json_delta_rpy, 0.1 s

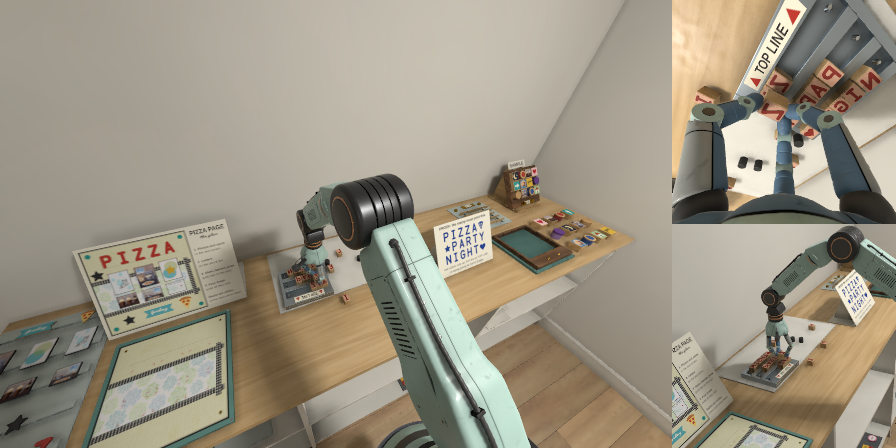R 576 43 81, 0 0 -100, 100 5 0, 19, tips 0 -34 147, 7 5 146, -8 5 147. Base. Camera 49 178 736, 73 -30 -62, -38 -93 0

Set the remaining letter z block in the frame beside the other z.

{"arm": {"position": {"x": -1.2, "y": 9.6, "z": -0.9}, "rotation": {"roll": 0.0, "pitch": -0.3, "yaw": -0.8}, "grip": 0.03}}
